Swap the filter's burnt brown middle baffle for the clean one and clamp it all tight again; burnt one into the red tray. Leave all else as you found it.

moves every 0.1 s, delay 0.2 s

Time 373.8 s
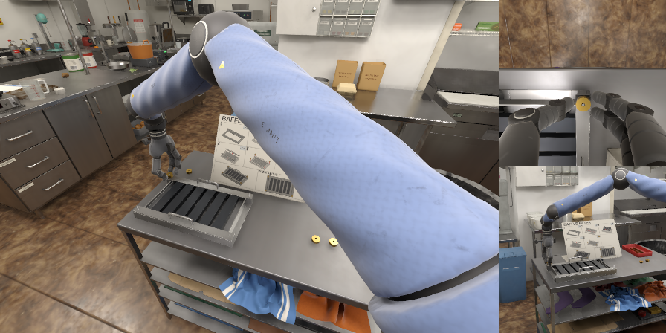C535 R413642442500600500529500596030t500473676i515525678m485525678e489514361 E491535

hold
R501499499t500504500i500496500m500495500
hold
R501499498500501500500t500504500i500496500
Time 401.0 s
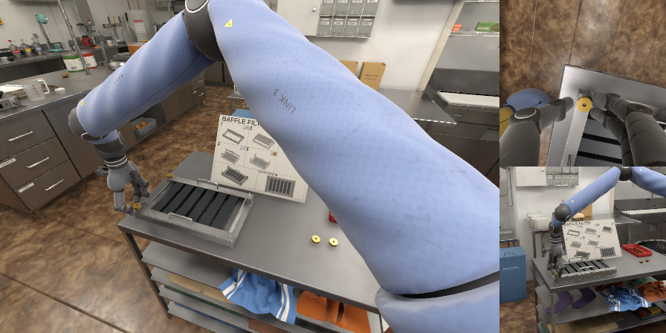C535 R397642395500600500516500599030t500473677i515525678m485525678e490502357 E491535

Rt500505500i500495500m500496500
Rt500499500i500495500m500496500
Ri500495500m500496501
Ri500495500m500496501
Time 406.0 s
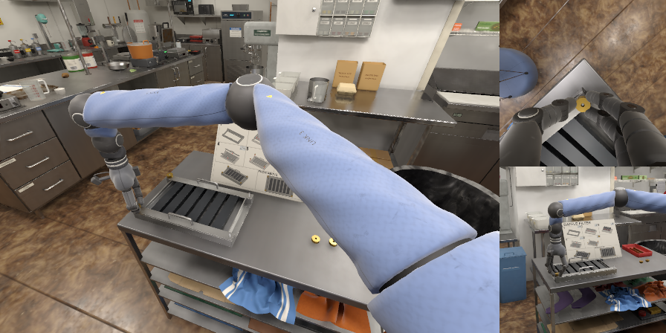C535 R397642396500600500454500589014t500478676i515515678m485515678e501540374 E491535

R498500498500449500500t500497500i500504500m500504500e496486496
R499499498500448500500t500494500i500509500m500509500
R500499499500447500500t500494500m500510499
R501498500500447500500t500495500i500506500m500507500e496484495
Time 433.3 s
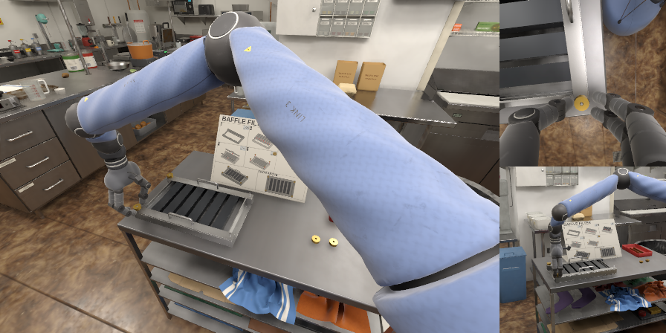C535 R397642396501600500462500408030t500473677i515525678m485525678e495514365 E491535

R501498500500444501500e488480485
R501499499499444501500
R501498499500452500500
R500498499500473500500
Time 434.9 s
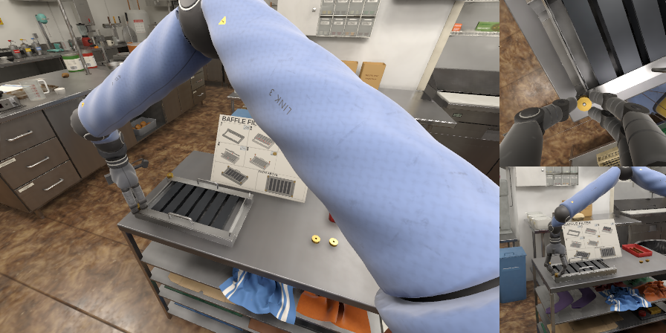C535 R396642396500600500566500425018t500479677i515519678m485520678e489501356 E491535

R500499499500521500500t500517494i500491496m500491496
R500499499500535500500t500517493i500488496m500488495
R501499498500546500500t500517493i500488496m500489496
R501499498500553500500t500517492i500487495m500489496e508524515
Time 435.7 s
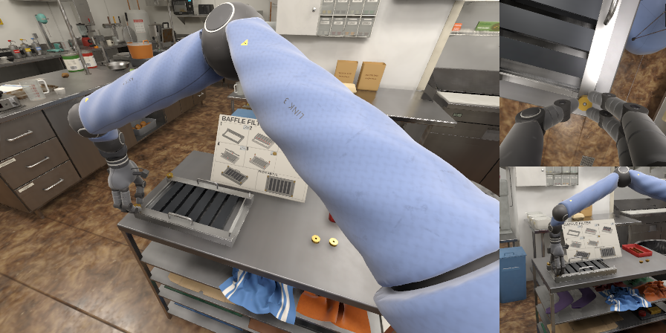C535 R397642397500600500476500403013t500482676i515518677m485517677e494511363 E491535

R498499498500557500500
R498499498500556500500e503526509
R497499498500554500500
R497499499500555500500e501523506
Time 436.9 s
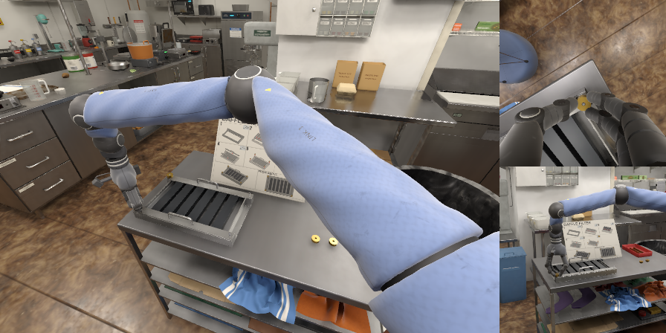C535 R398642396500600499455501589013t500480676i515515676m485515676e501539374 E491535

R498499502501506500500
hold
hold
Rt500520491i500492497
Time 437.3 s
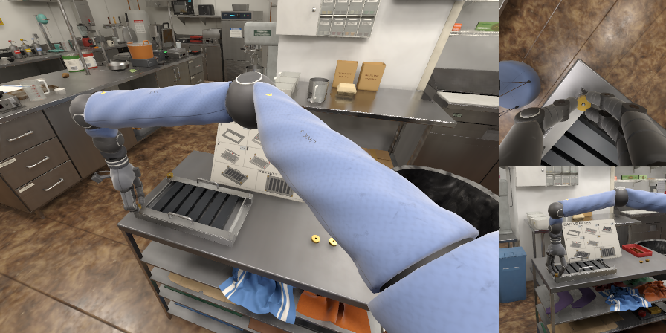C535 R398642396501600499471501596012t500480676i515515676m485515676e501540374 E491535

Rt500510496i500496499m500496499
Rt500500501i500499500m500499500e499497499
Rt500499500i500502500m500502500
Rt500498500i500503500m500503500
Rt500498499i500505500m500505500
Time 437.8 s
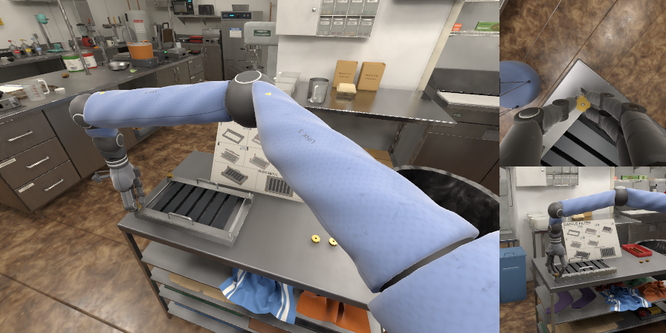C535 R397642397500600500472501596016t500477678i515515676m485515677e501539374 E491535

Rt500496499i500507501m500507501
R500498499t500496499i500507501m500507501
Ri500506501m500506501
Rt500499500i500504501
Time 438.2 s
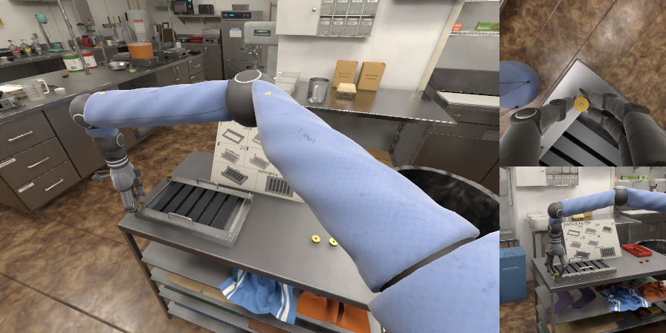C535 R397642397500600500472500596027t500472677i515522677m485522677e501539374 E491535

Ri500503501
Rt500501500e499497499
Re498493498
Re498490498
Re498491497
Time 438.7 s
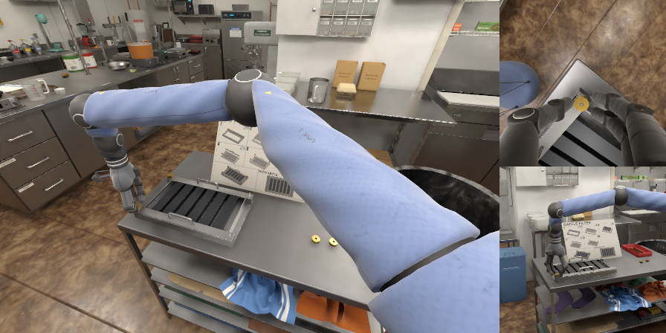C535 R397642397500600500472500596031t500472676i515526678m485525678e501539374 E491535

R500495499e498486496
R500487499e499480495
R505481499500498500500e502473495
R512481499500494500500e510473498
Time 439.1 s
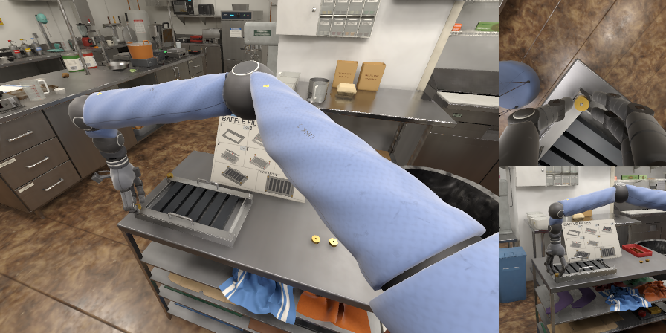C535 R397642396500600500472500596031t500472676i515526678m485526678e501533373 E491535

R525486500500488500500e523478504
R539493500499480500500e537485510
R551497501499475500500e547487513
R556498500499472500500e551486512
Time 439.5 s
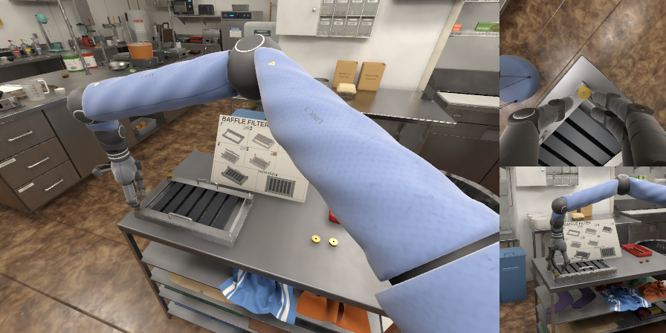C535 R402635397500600500463500593031t500472676i515526678m485526678e505522372 E491535

R556499500499471500500e551485509
R557499500500470500500e551485507
R556499499499470500500e550487505
R555498500499471499500e547486502
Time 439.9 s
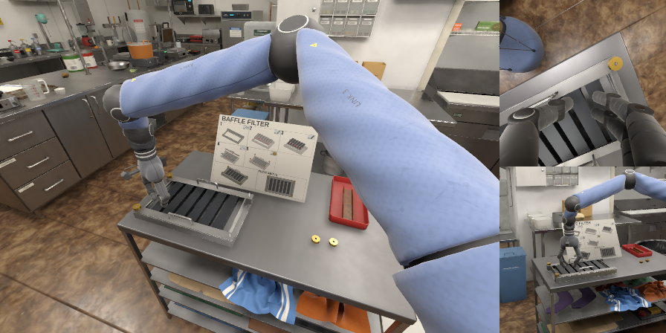C535 R427634397499600500426499568031t500472676i515526678m485526678e532513377 E491535

R555499500499472499500e547490501
R555499500500471499500e550495501
R556499499500471500500e550495499
R555499498499471499500
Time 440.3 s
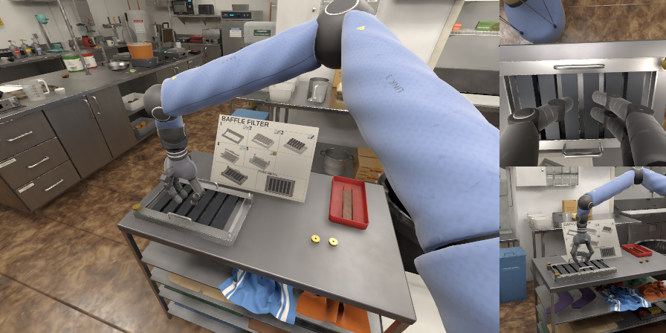C535 R447634397499600500407499536031t500472676i515526678m485526678e548508377 E491535

R555498497499471499500
R553499494499471499500e546491492
R554499490500470500500e546489489
R553498486500470500500e546487486
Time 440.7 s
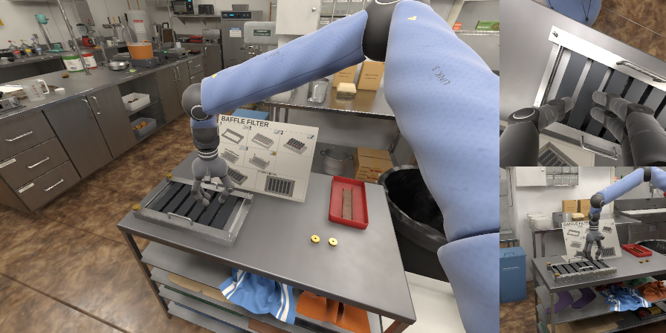C535 R473634397500600500401500489031t500472676i515526678m485526678e574504375 E491535

R553498482500471500500
R552499480500471499500
R552499479499471499500
R551499479499471499500
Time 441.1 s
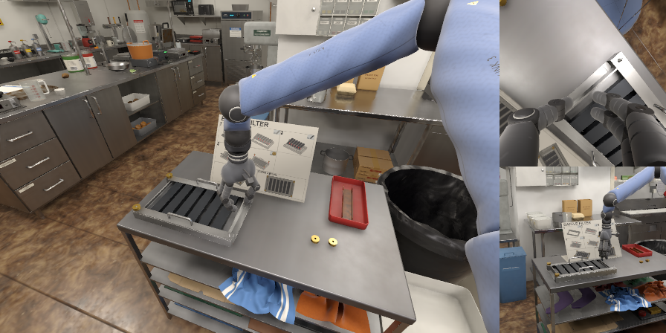C535 R496634391499600501414500448031t500472676i515526678m485526678e594499368 E491535

R551499480499471500500e554510482
R550498480500471500500e556514480
R552499479500470499500e554511477
R551499479500471499500e548504473
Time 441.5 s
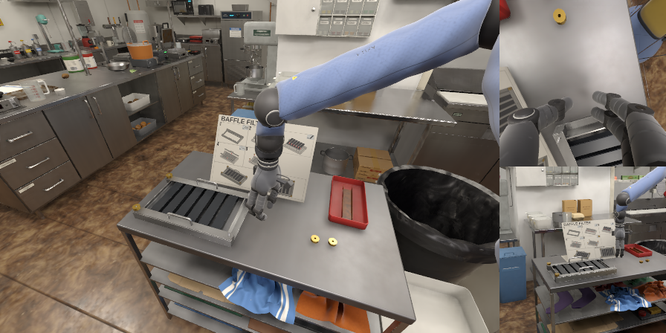C535 R518635383499600500444500417031t500472676i515526678m485526678e617501360 E491535

R551499479500471499500e549504470
R551500480500471500500e550507466
R545508482500474499500e547520473
R536521485500479499500e539537484
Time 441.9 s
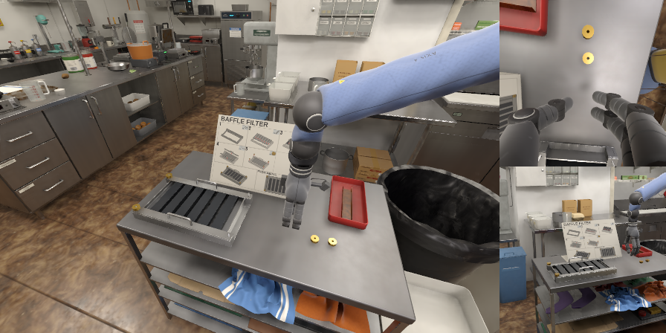C535 R537635376499600500478500402031t500472676i515526678m485526678e632502350 E491535

R523527490499486499500
R511525495499493499500e512528501
R502516498e507521503
R499508498
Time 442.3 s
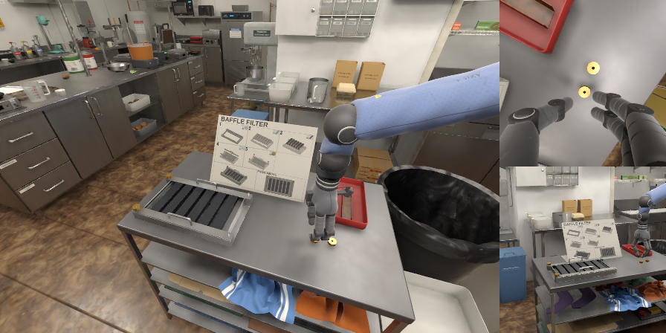C535 R553644370499600500510500401031t500472676i515526678m485526678e648515343 E491535

R499503499
hold
hold
hold
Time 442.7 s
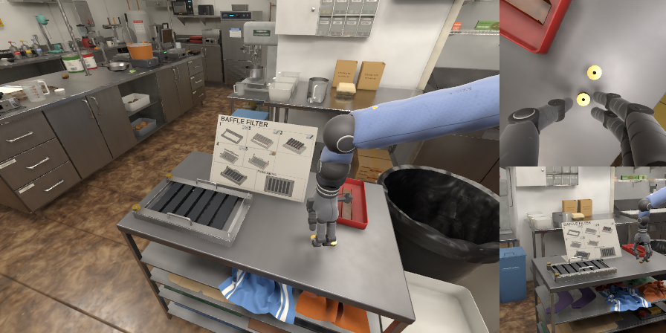C535 R553647370500600500511500401031t500472676i515526678m485526678e648518344 E491535

hold
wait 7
R498504498
R498508498
R499510499501499500500
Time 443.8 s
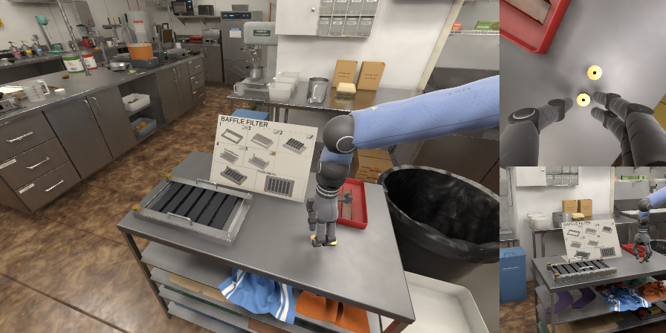C535 R553648370500600500510500401031t500472676i515526678m485526678e648518344 E491535

R500508499
R500505498
R499502499e505511499
hold
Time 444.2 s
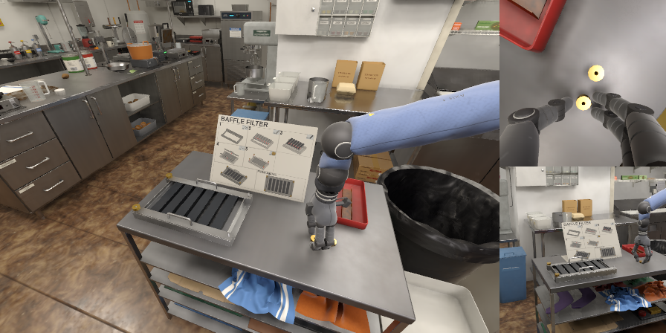C535 R553652369500600500511500401031t500472676i515526678m485526678e648520345 E491535

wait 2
Rt500503500i500496500m500497500
Rt500504500i500495500m500496500
hold
Rt500504500i500495500m500496500
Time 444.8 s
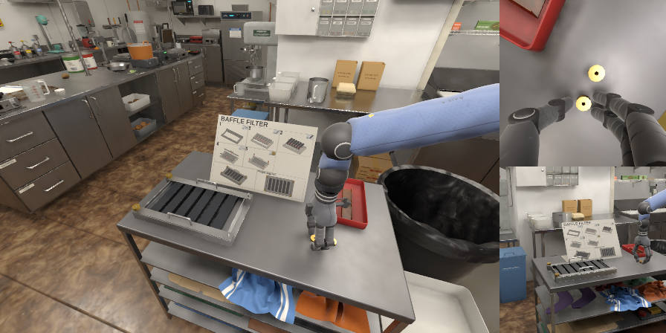C535 R553652370500600500511500401029t500473676i515525678m485524678e648522345 E491535

Rt500504500i500495500m500496500
Rt500504500i500495500
Rt500499500i500501500m500496500
Ri500501500m500496501
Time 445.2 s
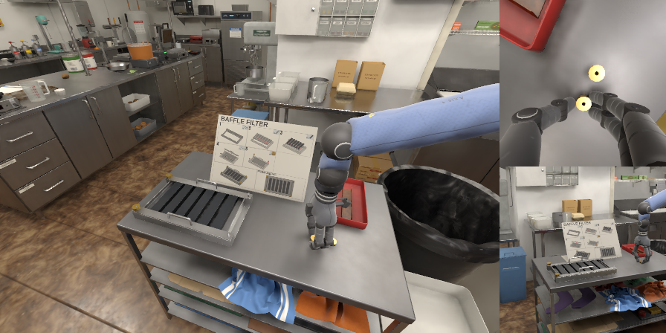C535 R553652370500600501511501401021t500477676i515520678m485520678e648522345 E491535

hold
Rt500501500i500499500m500501500
Rt500505499i500496499m500499499
R499500499t500508498i500493498m500495498
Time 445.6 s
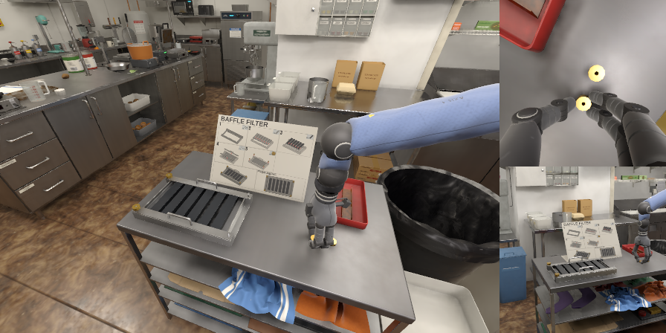C535 R553652370500600500511500401020t500476676i515520678m485517678e648522345 E491535

Rt500509497i500492497m500493497
hold
Rt500509497i500492498m500494498
hold
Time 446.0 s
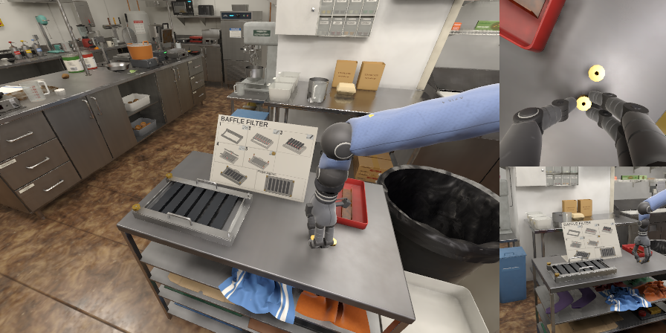C535 R553652370500600501511501401016t500479676i515519678m485516677e648522345 E491535

hold
R499491499
R499483499
R497474500500498500500
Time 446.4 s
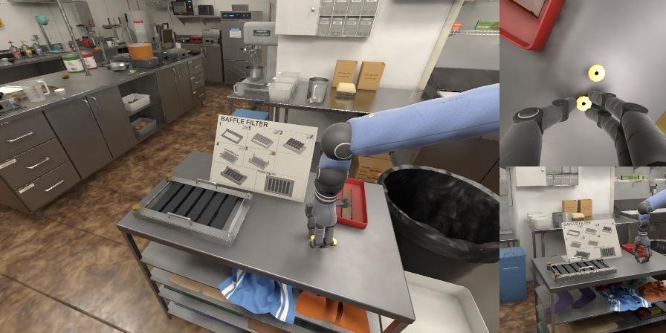C535 R553652370500600500511500401015t500479676i515519678m485515677e648522345 E491535

R495471502500494500500
R490470507500487500500
R483472512500478500500e489482504
R475481518500466500500e476483514
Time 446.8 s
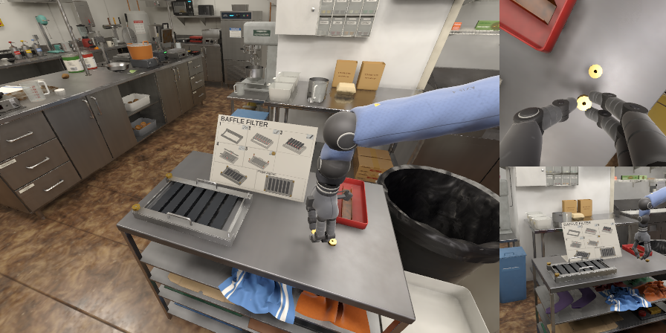C535 R553643370500600501515501401015t500479676i515519678m485515677e649518343 E491535

R469489524500456500500e468486521
R466496527500451500500e465490524
R465497527500450500500i500491497m500496499e465491523
R465498527501449501500e465492521
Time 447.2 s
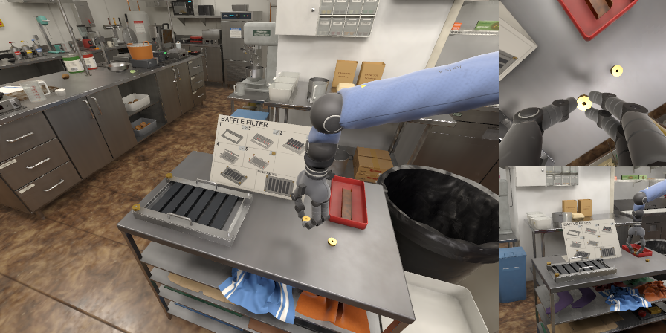C535 R543636378500600500557500418015t500479676i515519678m485515677e639511349 E491535

R465498526501450501500e466492519
R466498526501450501500e465493518
R466499527501450501500e463494517
R466499527501450501500e462493516
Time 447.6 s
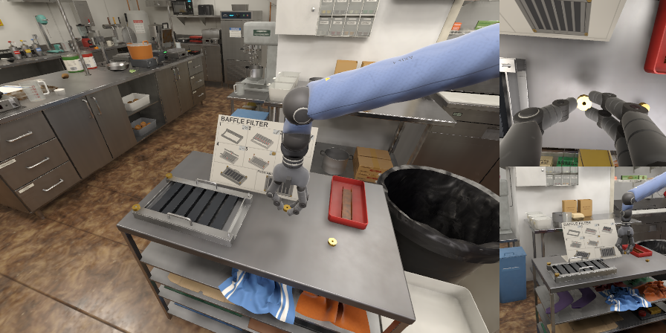C535 R527635390500600500599500485015t500479676i515519678m485515677e619505360 E491535

R466499526501451501500e461494515
R466498526501450501500e461493513
R469498524501454501500e463493511
R473498521501461501500
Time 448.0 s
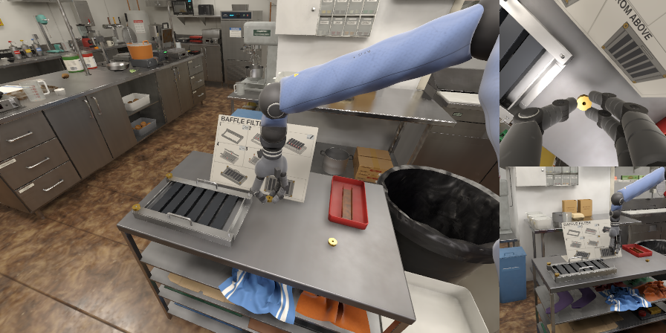C535 R515635401500600499588500547015t500479676i515519678m485515678e606502365 E491535

R480499515501471501500
R487501509501481500500
R494502503501491500500
R498503500
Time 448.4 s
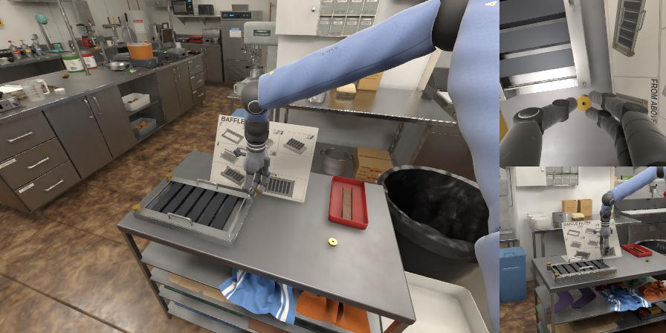C535 R504636410500600499549501587015t500479676i515519678m485515678e593499369 E491535

hold
R499499499
hold
hold
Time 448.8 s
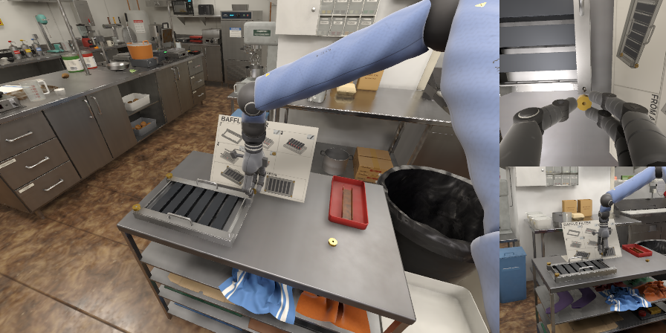C535 R503637411500600500542500591015t500479676i515519678m485515678e591500369 E491535

hold
hold
R499499499500499500500
Ri500490496m500496499
R499498499500500500500
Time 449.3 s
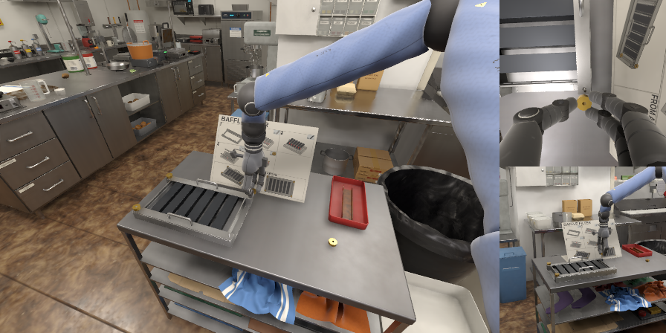C535 R503637411500600500542500591015t500479676i515519678m485515678e591500369 E491535

hold
R499498499500499500500
R495500501500496500500
R492500503500494500500
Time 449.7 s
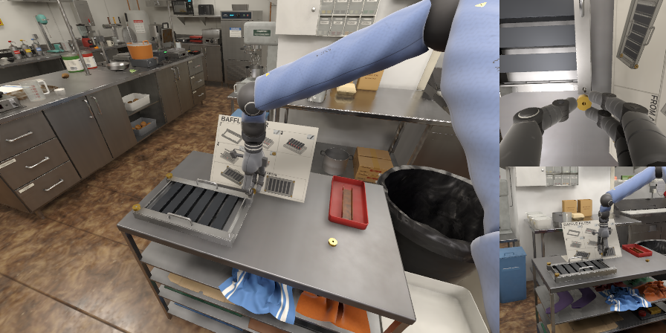C535 R503637411500600500541500591015t500479676i515519678m485515678e591500369 E491535

R491501503501493500500
R493502502501495500500
R496503500500497500500
R499504499
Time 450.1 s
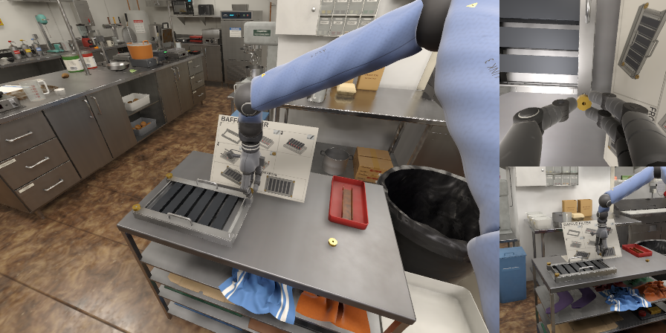C535 R500638412500600500533500594015t500479676i515519678m485515678e588500370 E491535

R500506499
R499508499
R499506499
R499503498
